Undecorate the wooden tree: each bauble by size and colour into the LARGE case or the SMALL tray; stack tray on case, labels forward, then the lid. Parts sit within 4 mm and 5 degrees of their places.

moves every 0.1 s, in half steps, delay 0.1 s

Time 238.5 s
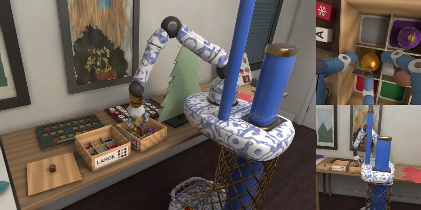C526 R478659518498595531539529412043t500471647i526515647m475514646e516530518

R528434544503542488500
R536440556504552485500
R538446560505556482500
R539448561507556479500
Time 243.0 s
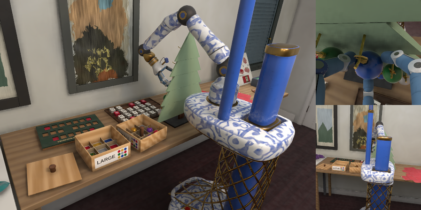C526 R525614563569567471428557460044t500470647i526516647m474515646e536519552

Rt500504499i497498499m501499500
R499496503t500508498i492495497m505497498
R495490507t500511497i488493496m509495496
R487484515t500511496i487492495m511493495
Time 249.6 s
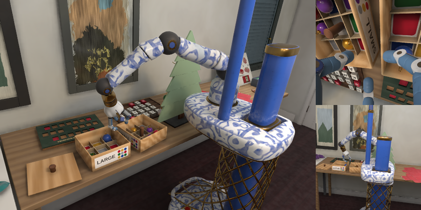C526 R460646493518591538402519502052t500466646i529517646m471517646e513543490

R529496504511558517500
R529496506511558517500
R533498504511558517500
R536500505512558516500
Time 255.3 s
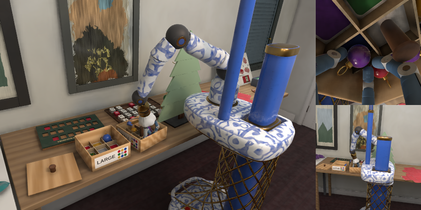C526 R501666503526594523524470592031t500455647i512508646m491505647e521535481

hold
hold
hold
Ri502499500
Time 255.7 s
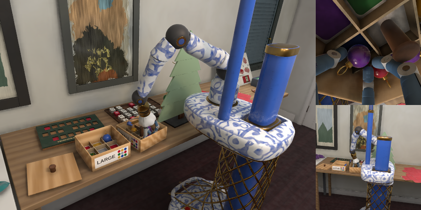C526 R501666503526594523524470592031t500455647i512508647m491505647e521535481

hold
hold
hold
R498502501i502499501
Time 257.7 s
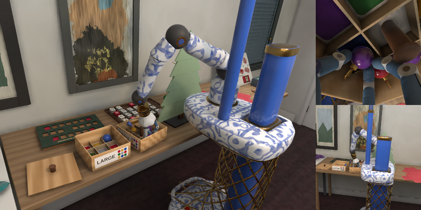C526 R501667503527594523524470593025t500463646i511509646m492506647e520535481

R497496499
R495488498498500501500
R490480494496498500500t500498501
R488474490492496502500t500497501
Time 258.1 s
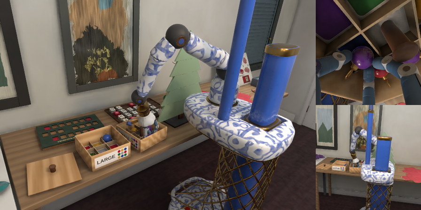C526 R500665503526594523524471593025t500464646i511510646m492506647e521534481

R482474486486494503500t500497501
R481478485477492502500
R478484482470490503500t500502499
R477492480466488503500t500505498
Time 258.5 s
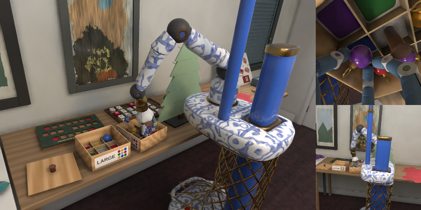C526 R497661500524596514520481596027t500460647i512509646m493504647e521529488

R479502479464486504500
R481512478465486506500
R485520483473490504500
R490526489483496502500
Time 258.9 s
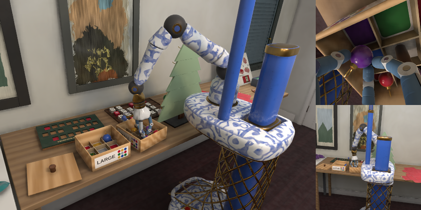C526 R492661494521597492510506599025t500462646i512508646m493505647e518528502

R495526494
R496520497
hold
hold
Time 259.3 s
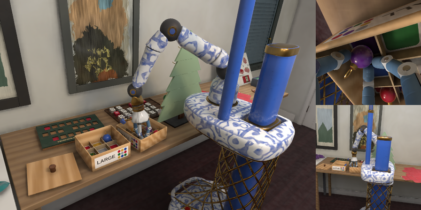C526 R491665493521597485509513599025t500462646i512508646m493505647e515532507

Rt500501501
Rt500502501
Rt500494501m500501500
Rt500494500m500501500
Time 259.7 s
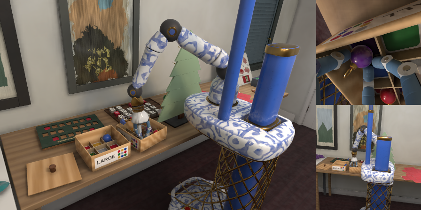C526 R491666493520597485509513599026t500461647i512508646m493504647e515533507

Rt500496499
Rt500497499m500499500
Rt500499499m500499500
hold
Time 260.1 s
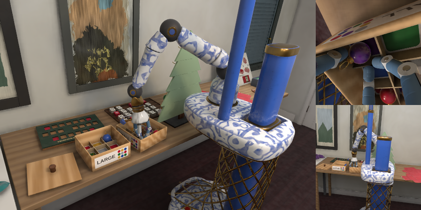C526 R491666492520597485509513599030t500456647i512508646m493505647e515533507

hold
hold
hold
hold
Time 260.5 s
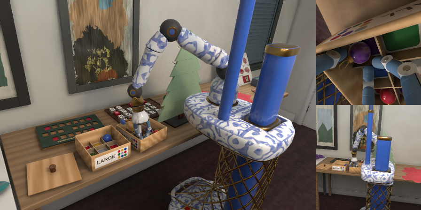C526 R491666492520597485509513599030t500455646i512508646m493504647e515533507

R500488500t500511501i517509500m478513500
R500472500t500509501i519510500m476514500
R502444499
R504418503i509504500
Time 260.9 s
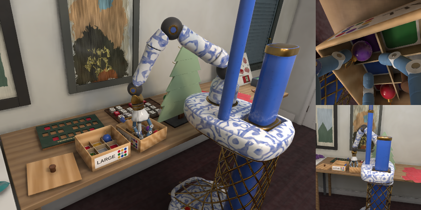C526 R490662492520597485509513599048t500463647i526516647m476514647e516531507

R510404531501496497500
R519404562503492492500
R524418591503490488500
R525432606502492486500
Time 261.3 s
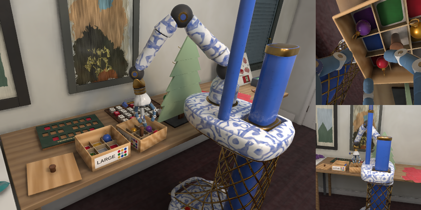C526 R493642501523596487505512599056t500464647i531518647m469518647e525517509

R524442617500494482500
R521448621498496481500
R522452623498498481500
R524454624495500480500
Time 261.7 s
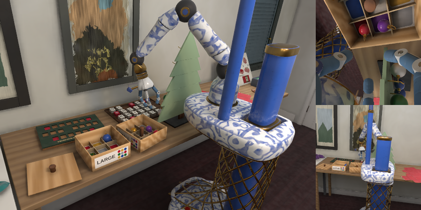C526 R498630525534593487503512599057t500464647i531518647m469518647e531512519

R529456624493502481500
R532458622493504481500
R541458618491508482500
R550456613489510483500
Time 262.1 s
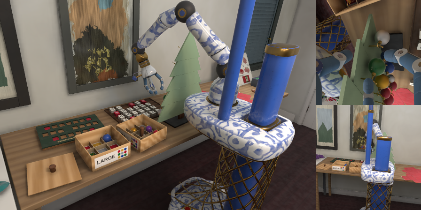C526 R504620551546587482507517598057t500464647i531518647m469518647e531514531

R563456607486510485500
R576458597485512487500
R587462582484514490500
R590466567485514492500
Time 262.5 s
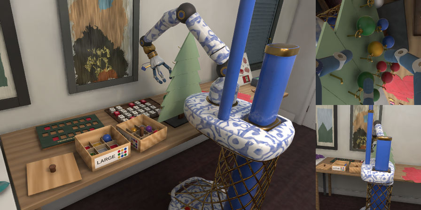C526 R518611573551580469518526595057t500464647i531518647m469518647e534516544

R580476541488510494500
R562488517492506497500
R533494504
R510498502
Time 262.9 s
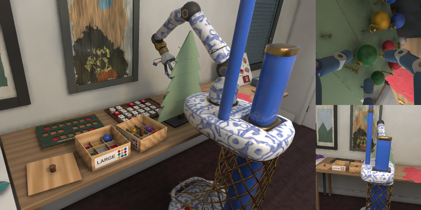C526 R534607580551576459525533591057t500464647i531518647m469518647e541514551

hold
hold
R511514490
R523528482
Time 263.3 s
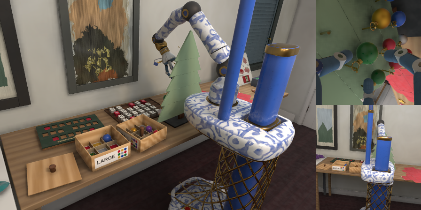C526 R534607580551575459525533591057t500464647i531518647m469518647e541514551

R526532481
R521528483
R513518489
hold
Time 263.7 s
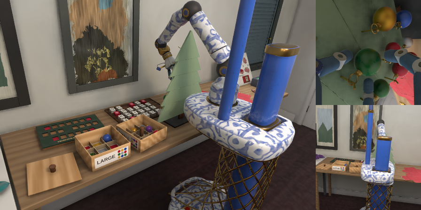C526 R539613576551575459525533591057t500464647i531518647m469518647e542514550

hold
hold
R500502500t500506500i496498500m505497500
R502504499
Rt500506500i496498500m505497500
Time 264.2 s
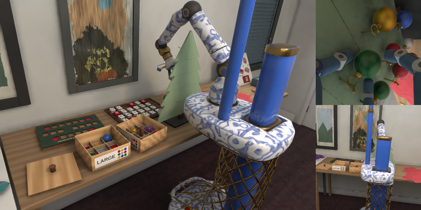C526 R539614576551575459525533591052t500467647i530517647m470517647e542514550

R502500499t500506500i496498500m505497500
Rt500506500i496498500m505497500
Rt500501499i496498500m501499499
Rt500504498i497498499m504497498
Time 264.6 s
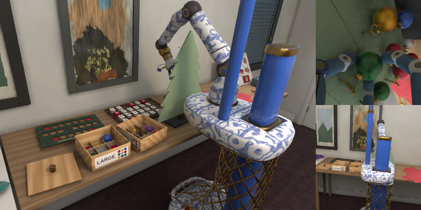C526 R539614576551575459525533591044t500472648i526516647m474515648e542514550

Rt500507497i493496497m509495496
R498496501t500511496i489493495m513493495
R494490505
R485484516t500510497m512492496
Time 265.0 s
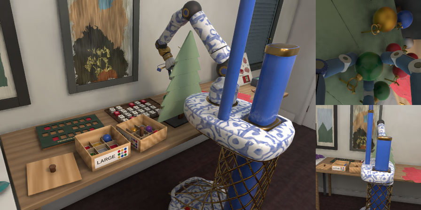C526 R539614576551575459525533591042t500473646i526515646m475515646e542514550

R476482520
R453484509497494499500
R430490489494486501500
R416498456490476503500
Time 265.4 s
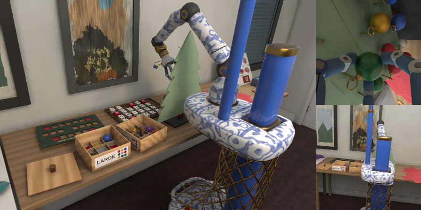C526 R532610578553575460522534591042t500473647i526515646m475515647e540515551

R415506426487470506500
R421512410486466509500
R424516403485466510500
R429520403486466511500
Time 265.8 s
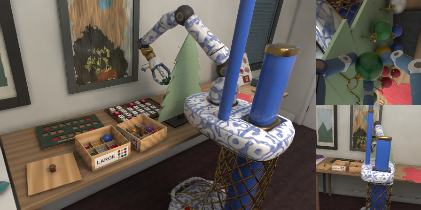C526 R514612563558574466499543590042t500473647i526515646m475515647e533519546

R431524404486464513500
R435526403485464516500
R439528401486464518500
R441530402487464520500
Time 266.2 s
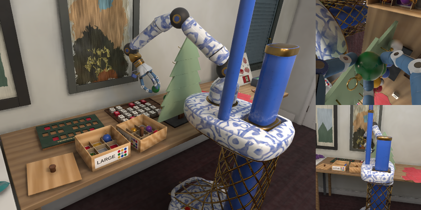C526 R500617542559576473472550582042t500473647i526515646m475515647e526522537

R443534401487464520500
R443536401487464520500
R446536402488464521500
R448536401489462523500
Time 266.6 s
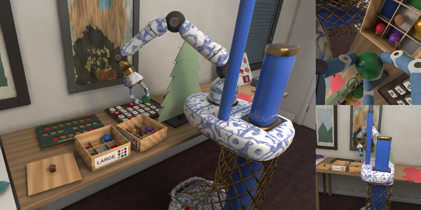C526 R488625521554582482444551565042t500473647i526515646m475515647e521525529

R449538400491464522500
R449540400490464520500
R451540399492464520500
R450540397493464521500
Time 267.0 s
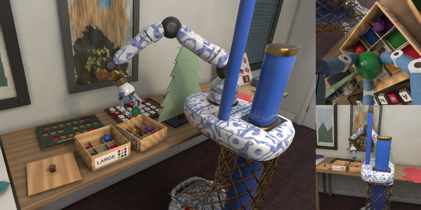C526 R477633500546588489422546543042t500473647i526515646m475515647e516531519

R450542397493464521500
R454540405494466519500
R460538413494470516500
R469534431495478513500
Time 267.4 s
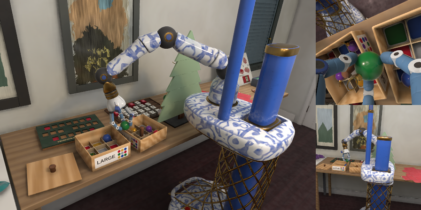C526 R467642479536593495409536519042t500473647i526515646m475515647e511540507

R476528450498486510500
R486516476499492507500
R497504493499498503500
hold
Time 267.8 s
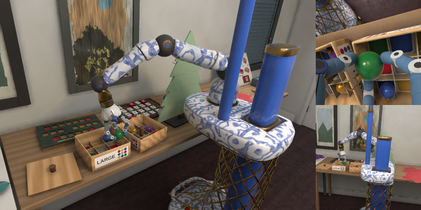C526 R462647470531595497405531509042t500473647i526515646m475515647e509548499

hold
R498530501
R496560502
R496576502
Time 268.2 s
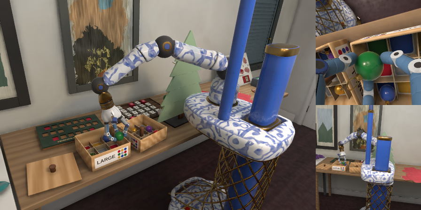C526 R462651470531595497406531510042t500473647i526515646m475515647e509549499

R496570502
R499554503
R501538502
R500518500
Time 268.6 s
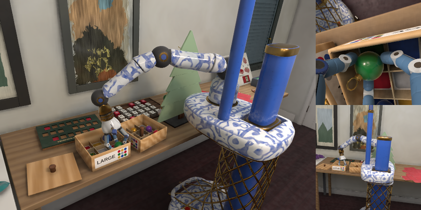C526 R462664470531595497406531510042t500473647i526515646m475515647e506560498

hold
hold
hold
R501502502t500505499i494497498m506496498
R501504502t500500501i499500500m501500500
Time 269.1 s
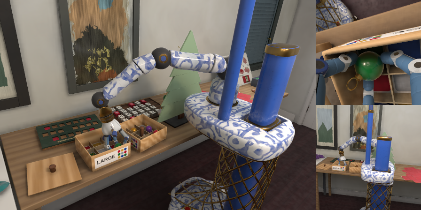C526 R462666470531595497405531510042t500473647i526515646m475515647e506562498

R500504500t500499500i501500500m499500500
Rt500499499i502501500m498501500
Rt500498499i502502500m498502500
R501500502t500498499i503502500m497502500
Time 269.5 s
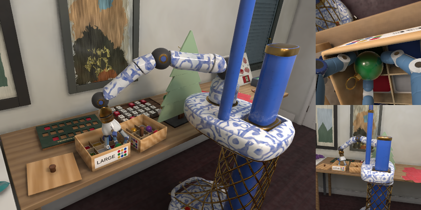C526 R462666470531595497405531510045t500470647i527515646m474515646e506562498

R501490502t500497500i504503501m496503501
R501476502i504503500m496503500
R502450504500502500500t500498500i502502500m499501500
R505428515498506496500i499500500
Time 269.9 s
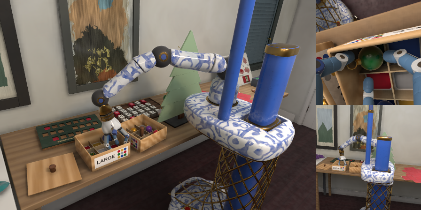C526 R462662470531595497405531510053t500467647i530517646m470518647e506560498

R515420548496518491500i499499500
R525424583493530486500
R533430604494536483500
R537436609496538482500
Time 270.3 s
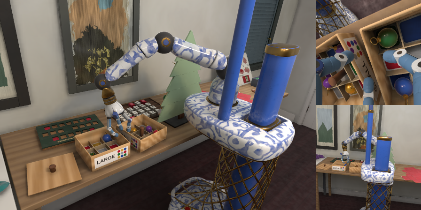C526 R465646482535593489410537523052t500466647i530517646m470517647e508546507

R542440609500538482500
R545446611502538481500
R547450611504538480500
R550454612505538482500
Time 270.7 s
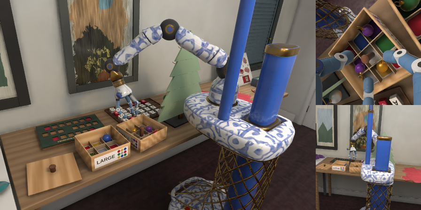C526 R474634505542588478425547546052t500466647i530517646m470517647e514534523

R554456612507540483500
R558458610507538483500
R558462610507538483500
R562464610508538485500
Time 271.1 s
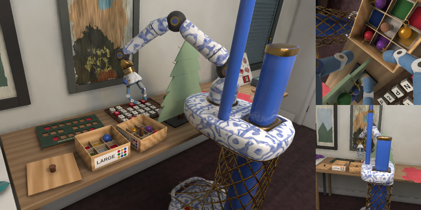C526 R486625528544584470447552567052t500466647i530517646m470517647e522525534

R566464608511536486500
R567466605511536486500
R570468604512538488500
R574470602510538488500
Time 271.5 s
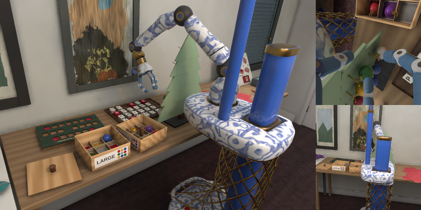C526 R499618551543583463473550582052t500466647i530517646m470517647e531519543

R579470599511536490500
R580472597509536491500
R586474594507538492500
R588474591507538492500
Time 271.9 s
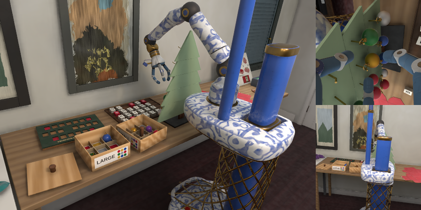C526 R516612572537583458500545589052t500466647i530517646m470517647e540515550

R595472585506536495500
R598472579505536496500
R601476567501536497500
R600482551500532500500
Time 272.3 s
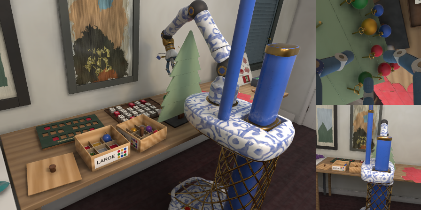C526 R535606589527583452527542587052t500466647i530517646m470517647e550512557

R586492525500524500500
R562500503500514500500
R533502495499506498500
hold
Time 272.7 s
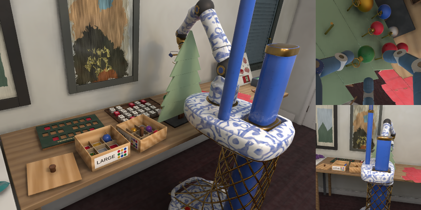C526 R551605594518583448540543581052t500466647i530517646m470517647e559510560

R500500500500500500500
hold
R501502497t500502500i498499500m502498500
R503516488t500503499i497498499m504498499
R505530478t500506498i493496498m508495497
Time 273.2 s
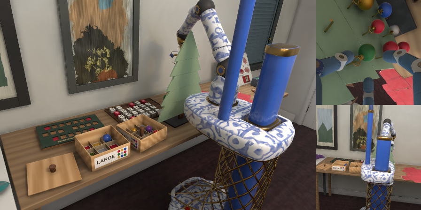C526 R552605593518583447540543581052t500467647i529517646m471517647e559510560

R506536475t500501500i499500500m501499500
R505532478t500503500i497498500m504498500
R503518488t500498501i502501501m497502501
R502506495i502501501m498501501
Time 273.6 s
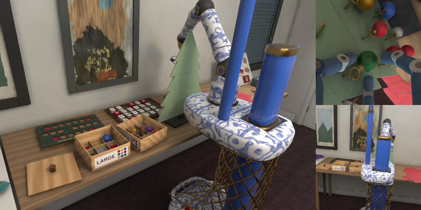C526 R553612589518583447540543581043t500470646i526515646m475514646e559510560

hold
hold
R500502500t500502500i498499500m502499500
R499504498t500504500i496498500m504497500
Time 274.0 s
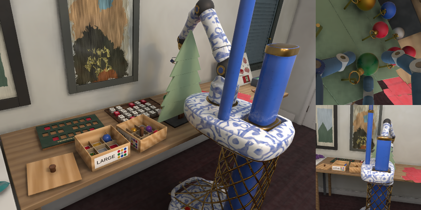C526 R553613588518583447540543581046t500469646i527516646m473515647e559510560

Rm504497500
Rt500504500i496498500m504498500
Rt500504500i496498500m505498500
Rt500504500i496498500m505498500
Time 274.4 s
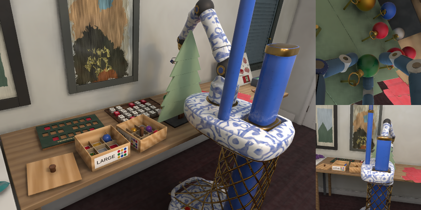C526 R553613588518583447540543581037t500473646i523513646m478513647e559510560

Rt500499500i496498500m501500500
Rt500502499i497498499m503498498
R499496503t500505498i494496497m507495496
R495490507t500508497i491495496m510494495
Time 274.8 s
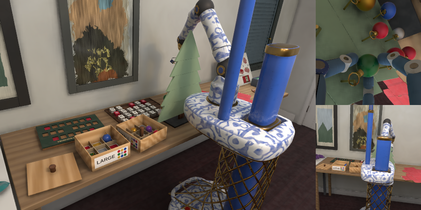C526 R553613588518583447540543581035t500474646i521512647m479512647e559510560

R484484517t500507498i493496497m508495497
R469482524500498500500t500506498
R441482511498488501500
R412484487498478501500
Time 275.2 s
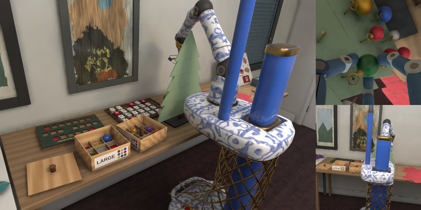C526 R548610592519583448539543582033t500475646i521512646m479512646e558511561

R395492458499474503500
R390502433502474504500
R398512418503480505500
R406520408505488506500
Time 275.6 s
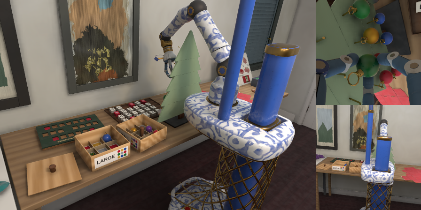C526 R526609581527584452522543588033t500475646i521512646m479512646e549512556

R415528403506496508500t500507498i492496497m508495497
R422534398509502509500t500508497i491495496m509494496
R431540394510506511500t500509497i490494496m511494496
R436544391510512511500
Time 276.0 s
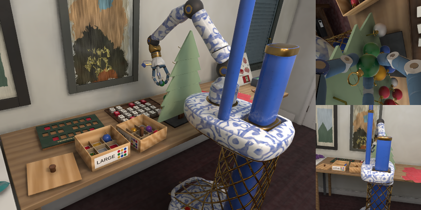C526 R509616560524587458518539590033t500475646i521512646m479512646e543511547

R443546392510516511500
R449548391511518513500t500508497m510493495
R453550389511518513500
R455550389510518511500
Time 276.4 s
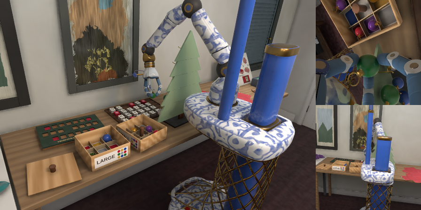C526 R497626537513592462524534591033t500475646i521512646m480512646e539509537

R454552387508518512500
R453552389508514512500
R453548394507508510500
R455546402
